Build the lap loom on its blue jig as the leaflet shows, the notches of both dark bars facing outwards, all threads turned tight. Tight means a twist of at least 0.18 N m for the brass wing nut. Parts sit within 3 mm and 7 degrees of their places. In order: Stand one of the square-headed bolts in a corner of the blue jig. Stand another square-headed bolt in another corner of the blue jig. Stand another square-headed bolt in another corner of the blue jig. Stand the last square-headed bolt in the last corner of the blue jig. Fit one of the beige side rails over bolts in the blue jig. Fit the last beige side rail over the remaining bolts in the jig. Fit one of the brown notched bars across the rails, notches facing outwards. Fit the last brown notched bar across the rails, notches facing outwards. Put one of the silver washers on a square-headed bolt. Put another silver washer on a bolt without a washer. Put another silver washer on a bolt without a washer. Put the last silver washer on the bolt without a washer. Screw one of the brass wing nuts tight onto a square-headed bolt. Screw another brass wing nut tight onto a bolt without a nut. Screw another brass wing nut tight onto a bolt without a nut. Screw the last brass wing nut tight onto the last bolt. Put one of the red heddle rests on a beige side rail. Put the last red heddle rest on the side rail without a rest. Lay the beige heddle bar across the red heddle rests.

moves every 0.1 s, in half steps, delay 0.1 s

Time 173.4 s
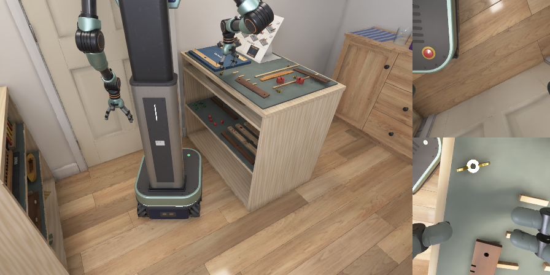C539 R532654602504600503572495569050t500466631i512533632m488533632e553570531 L368720564494600500400494502126t500575645i512426647m488426647e374592526

R508498481502526500500
hold
R500500500500502500500
hold
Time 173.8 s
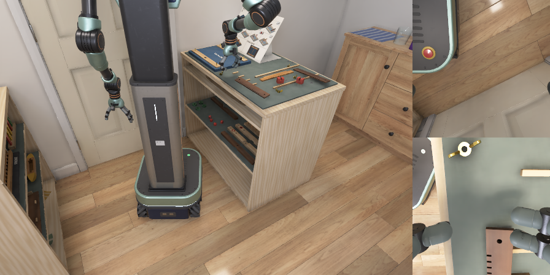C539 R533654599505600504583494556050t500466631i512533632m488533632e559563530 L368720564494600500400494502126t500575645i512426647m488426647e374592526

B499499500
B494494500
B484485499
B472475499
B462465499
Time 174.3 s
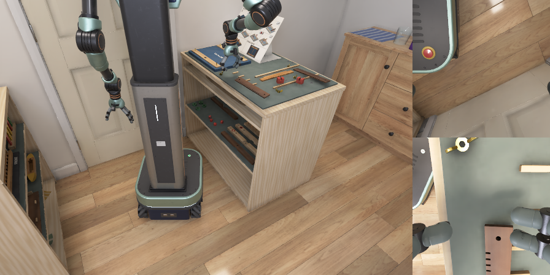C539 R535654597505600503583494556050t500466631i512533632m488533632e561563528 L370720562494600499400494502126t500575645i512426647m488426647e377592523

B457460499
B456459498
B458462498
B465468499
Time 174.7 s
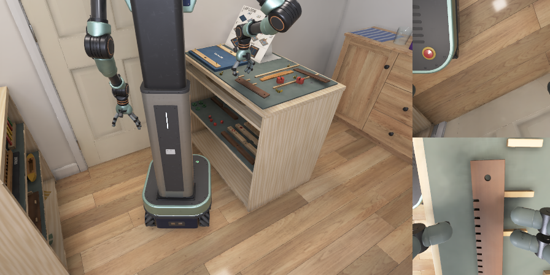C539 R552655579505600504583494556050t500466631i512533632m488533632e576562511 L386719545494600500400494503126t500575645i512426647m488426647e392592507

R493496507 B475477500
B487488500
hold
hold
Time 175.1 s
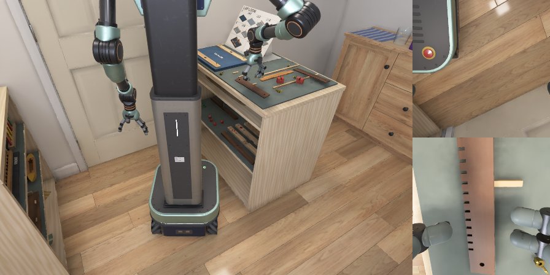C539 R563654567504600504583494555050t500466631i512533632m488533632e587563499 L397719534493600500400493503126t500575645i512426647m488426647e402592496

hold
hold
hold
hold
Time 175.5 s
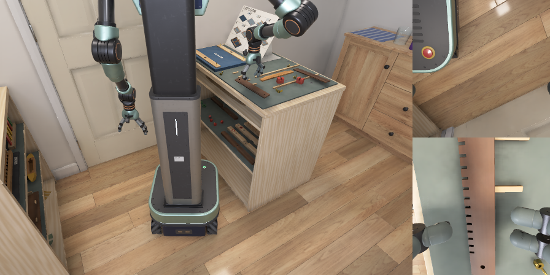C539 R561654569505600504583494555050t500466631i512533632m488533632e587563500 L395720535494600500400494503126t500575645i512426647m488426647e402592496

hold
hold
hold
R500518500500500498500
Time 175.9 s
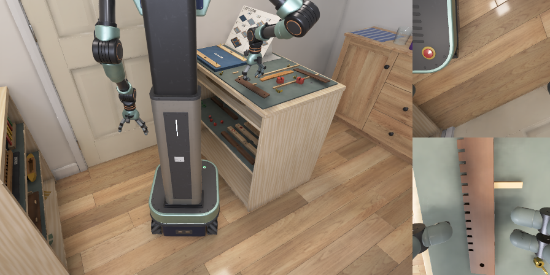C539 R562654568505600504583494555050t500466631i512533632m488533632e587562500 L396720534494600500400494503126t500575645i512426647m488426647e402592496

R504540500502500498500
R504554498502502498500
R502552498
R498544500500500498500
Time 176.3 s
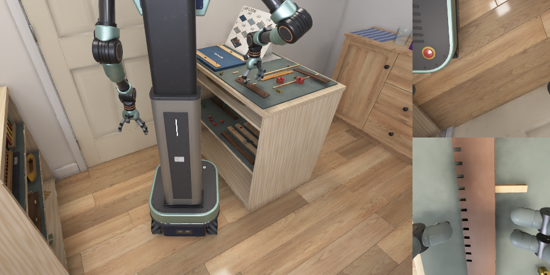C539 R563661568506600504583493555050t500466631i512533632m488533632e579569497 L396720534494600500400494503126t500575645i512426647m488426647e402592496

R498534500
R500518500
R500506500
hold
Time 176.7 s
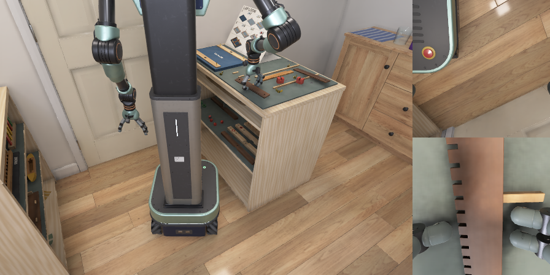C539 R563669568507600504583492555050t500466631i512533632m488533632e572575495 L396720534494600500400494503126t500575645i512426647m488426647e402592496

hold
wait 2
R498498502
hold
hold
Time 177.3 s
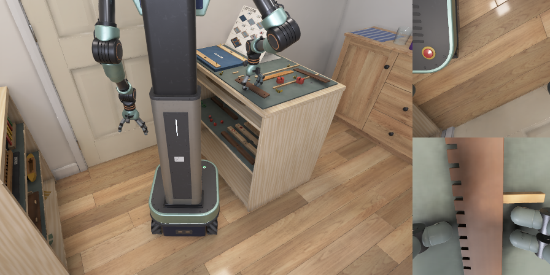C539 R563669568507600504583492555050t500466631i512533632m488533632e572576495 L396720534494600500400494503126t500575645i512426647m488426647e402592496

hold
R500500498
R502500496
hold
R502498500
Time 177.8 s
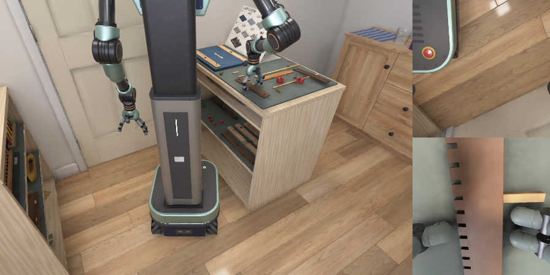C539 R563669568507600504583492555050t500466631i512533632m488533632e572576495 L396720534494600500400494503126t500575645i512426647m488426647e402592496

hold
hold
Rt500504498i500496498m500496498
Rt500505498i500495498m500495498
Rt500505499i500495499m500495499
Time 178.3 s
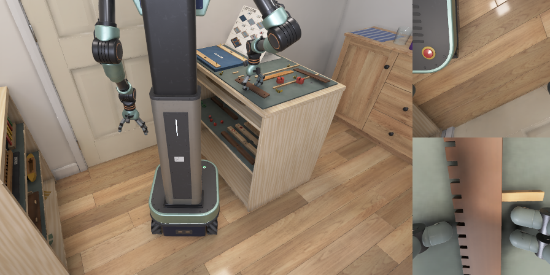C539 R563669568507600504583492555049t500467631i512533632m488533632e572575495 L396720534494600500400494503126t500575645i512426647m488426647e402592496

Ri500495500m500495500
Rt500507500i500495500m500495500
Rt500506500i500495500m500495500
Rt500502500i500495500m500495500
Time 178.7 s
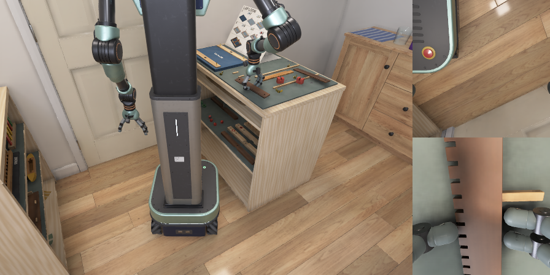C539 R563669568507600504583492555037t500472629i512527631m488527631e572575495 L396720534494600500400494503126t500575645i512426647m488426647e402592496

Rt500501499i500497499m500497499
hold
R498496500502500500500t500504498i500497498m500497498
R498492500m500497499
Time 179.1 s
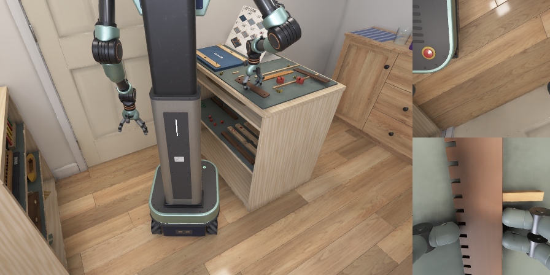C539 R563668568507600504583492555035t500473629i512525631m488525631e572575495 L396720534494600500400494503126t500575645i512426647m488426647e402592496

R498486500
R500482500
R500478500t500505498i500497499m500496499
R498476500
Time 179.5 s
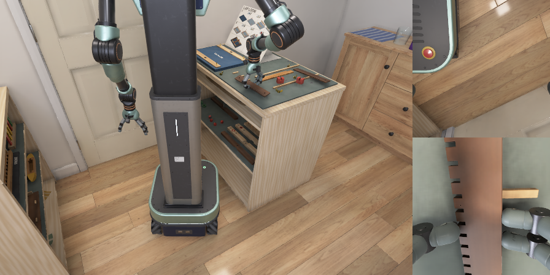C539 R563666568507600505583492555035t500473630i512524630m488525630e574573495 L396720534494600500400494503126t500575645i512426647m488426647e402592496

R498484500t500507498i500496499m500495499
hold
R500498500t500508497i500494499
R500498500t500509496m500494498
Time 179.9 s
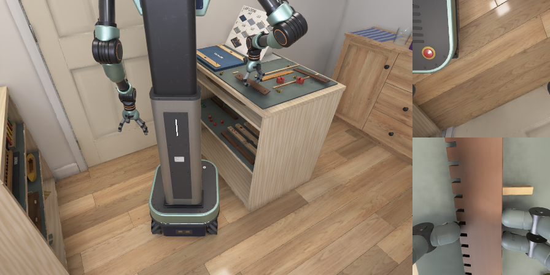C539 R563663568507600505583492555034t500473630i512524630m488524631e577571496 L396720534494600500400494503126t500575645i512426647m488426647e402592496

R500494500
R498472500t500510495i500493497m500493497
R497448506500498500500
R487440532496484498500
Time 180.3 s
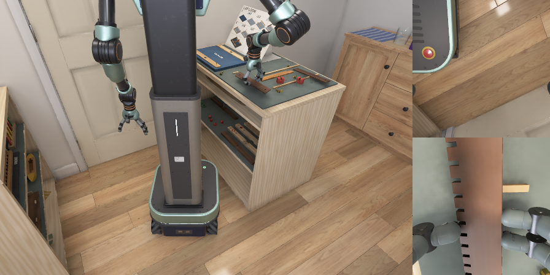C539 R563660568507600505583492555033t500473630i512524630m488524630e579569496 L396720534494600500400494503126t500575645i512426647m488426647e402592496

R480450560494470497500t500512494i500492498m500492498
R473470585490458497500
R468486598488450497500
R463498605488446499500t500513492i500491497m500491497
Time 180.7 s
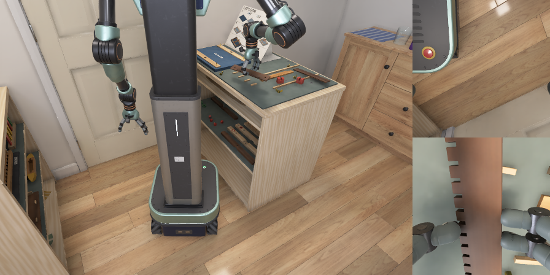C539 R559651581508600501568494573033t500473631i512523630m488523630e578575503 L396720534494600500400494503126t500575645i512426647m488426647e402592496

R461498607488444499500
R461498609488444499500t500515492
R465498606488444499500
R465498608488444501500t500515491i500490496m500490496
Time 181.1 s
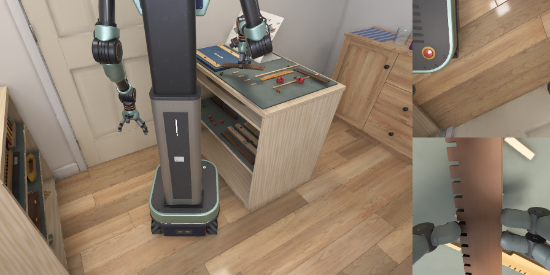C539 R552651603508600496535501593033t500473631i512523630m488523630e556594523 L396720534494600500400494503126t500575645i512426647m488426647e402592496

R465498606488444501500
R463498609486444501500t500516490i500489496m500489496
R463498607486444503500
R467498602488448503500
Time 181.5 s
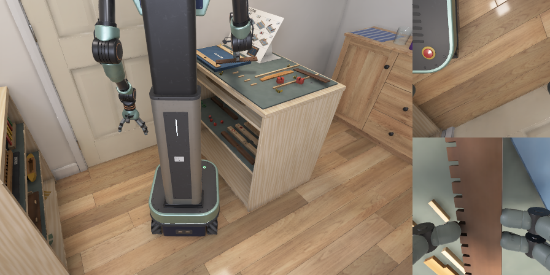C539 R545652625510599489497512599033t500473631i512523630m488523630e540598549 L396720535494600500400494503126t500575645i512426647m488426647e402592496

R470498596490450505500
R473496585490454505500
R477496571490462505500
R482498554492470503500
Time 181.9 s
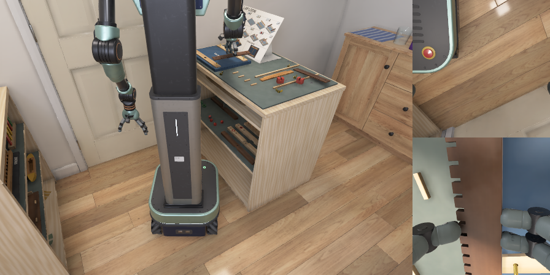C539 R539651644511598484464519591033t500473631i512523630m488523630e531590571 L396720535494600500400494503126t500575645i512426647m488426647e402592496

R486500538496478502500
R492498521498488502500
hold
hold
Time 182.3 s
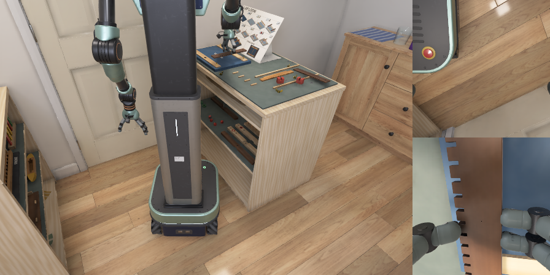C539 R536651651511598482451521585033t500473631i512523630m488523630e529583583 L396720535494600500400494503126t500575645i512426647m488426647e402592496

R500498498502500500500
hold
hold
hold
hold
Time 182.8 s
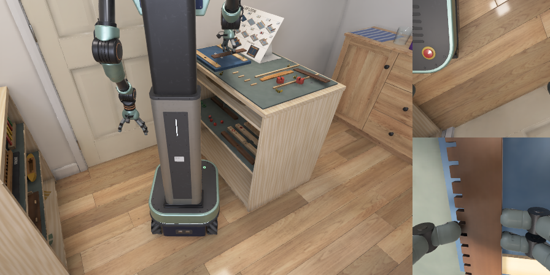C539 R536651651511598483451521585033t500473631i512523630m488523630e529583583 L396720535494600500400494503126t500575645i512426647m488426647e402592496

R502498496
hold
R502498496t500517489i500490497m500490497
hold
hold
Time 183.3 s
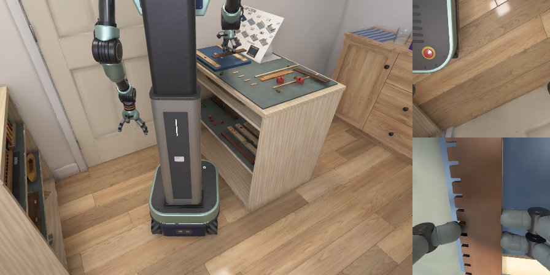C539 R536651651511598483451521585033t500474630i512523630m488523630e529583582 L396720535494600500400494503126t500575645i512426647m488426647e402592496

hold
R507512487496500498500
R512526479494500499500
R512532479494500499500
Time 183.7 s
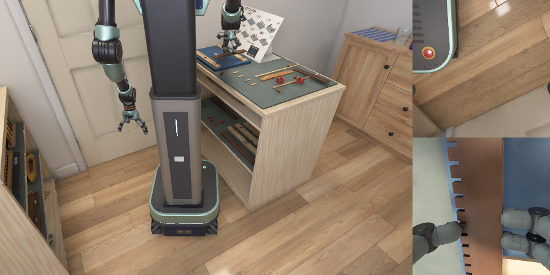C539 R537653649512597481452523585033t500474630i512524630m488524630e529583582 L396720535494600500400494503126t500575645i512426647m488426647e402592496

R507526487
R503516494498500498500
hold
hold
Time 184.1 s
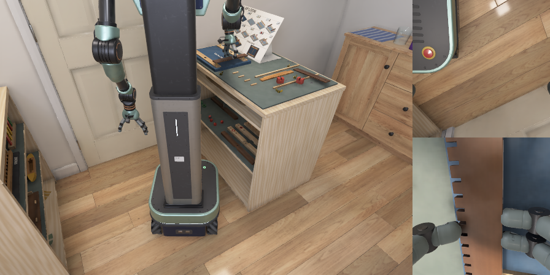C539 R539658647513597478452525584033t500474630i512524630m488524630e529583582 L396720535494600500400494503126t500575645i512426647m488426647e402592496

hold
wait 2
R500502498
R500506498
R500510498
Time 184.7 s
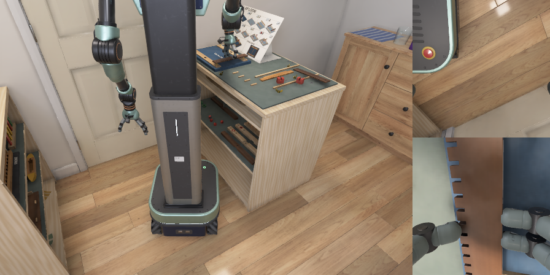C539 R538659647513597478452525584033t500474630i512524630m488524630e529583583 L396720535494600500400494503126t500575645i512426647m488426647e402592496

R500510498502502500500
R500510498
R500508498
R500508498
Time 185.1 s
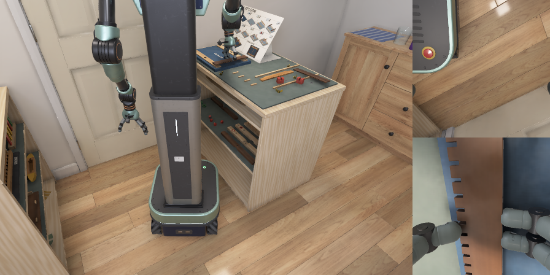C539 R538661647513597479453525585033t500474630i512524630m488524630e529583583 L396720535494600500400494503126t500575645i512426647m488426647e402592496

R500510498
R500510498
R500508498
R500504498
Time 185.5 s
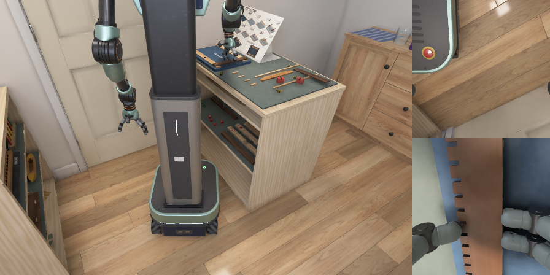C539 R538663647513597479453525585033t500474630i512524630m488524630e529582584 L396720535494600500400494503126t500575645i512426647m488426647e402592496

hold
hold
R500498498
hold
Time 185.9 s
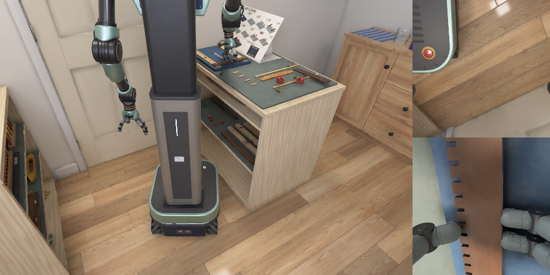C539 R538664647513597479453524585033t500474630i512523630m488524630e529582584 L396720535494600500400494503126t500575645i512426647m488426647e402592496

hold
hold
hold
hold
Rt500511494i500494499m500494499
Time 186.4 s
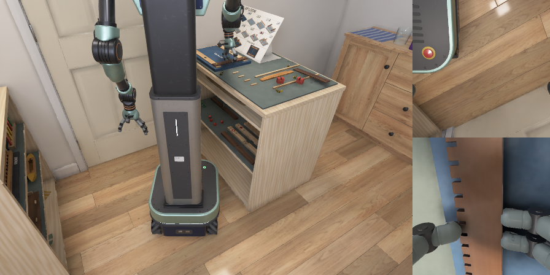C539 R538663647512597479452524585033t500474630i512523630m488524630e529582584 L396720535494600500400494503126t500575645i512426647m488426647e402592496

Rt500502499i500499500m500499500
Rt500499500i500501500m500501500
R502500498t500497500i500502500m500502500
Rt500496500i500504500m500504500
Rt500494499i500506500m500506500
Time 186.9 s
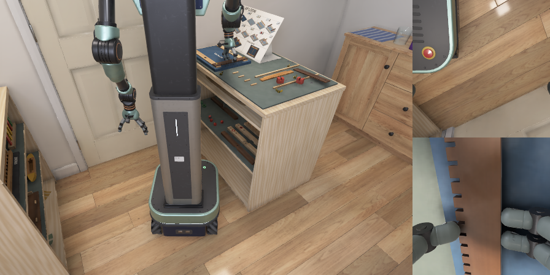C539 R538664647512597479453525585035t500472631i512525631m488525631e529582584 L396720535494600500400494503126t500575645i512426647m488426647e402592496

Rt500496499i500506500m500506500
Rt500498499i500506500m500506500
R500496498t500501499i500505500
R500488498t500501500m500504500
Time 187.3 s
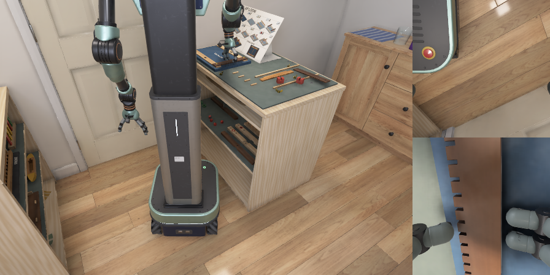C539 R539663647512597479453524585045t500467630i512530630m488530630e529582584 L396720535494600500400494503126t500575645i512426647m488426647e402592496

R500478498i500501500m500501500
R500466498i500499500m500499500
R500462498i500498500m500498500
R500468498
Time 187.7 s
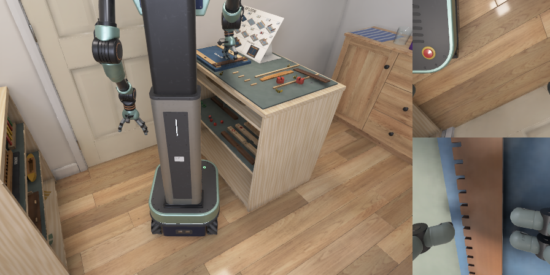C539 R538660647512597479453525585047t500468629i512532630m488533630e529583582 L396720535494600500400494503126t500575645i512426647m488426647e402592496

R500478498
Rm500499500
hold
R502498498
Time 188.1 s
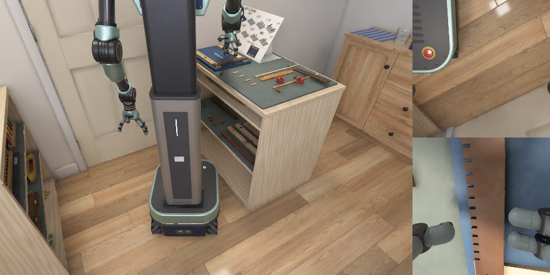C539 R538655647512597479453524585046t500468630i512531630m488531630e529584581 L396720535494600500400494503126t500575645i512426647m488426647e402592496

hold
hold
R521488490502508500500t500498502i500502502m500502502
R546476479504516498500
R575468468506526495500t500498501
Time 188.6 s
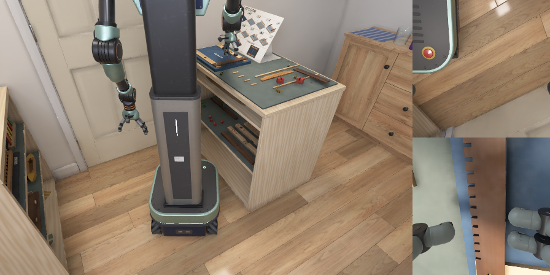C539 R540654647512597479454524585046t500468630i512531631m488531631e530585580 L396720535494600500400494503126t500575645i512426647m488426647e402592496

R590464462506532495500
R600462459508536495500
R602462459508536495500
R596464460506534495500
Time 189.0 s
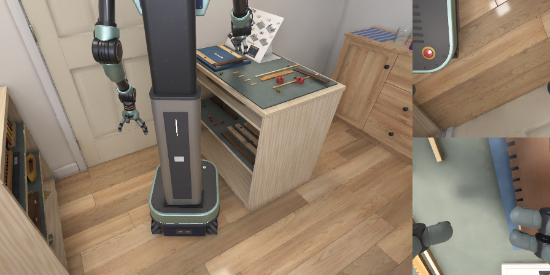C539 R557648640511598481474521594050t500466631i512533632m488533632e543588572 L396720535494600500400494503126t500575645i512426647m488426647e402592496

R598460459506536495500
R598460459508536497500
R600460459508536497500
R600462459506536497500
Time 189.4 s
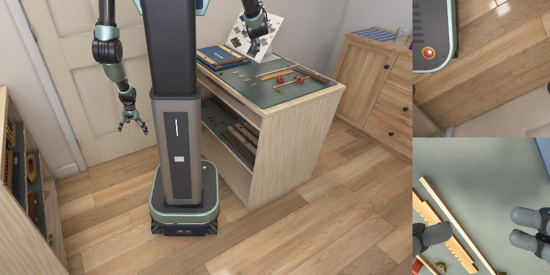C539 R577640632510598483499517599050t500466631i512533632m488533632e561586563 L396720535494600500400494503126t500575645i512426647m488426647e402592496

R600462459506536495500
R598462459506536495500
R596460460508536497500
R598460457508538497500
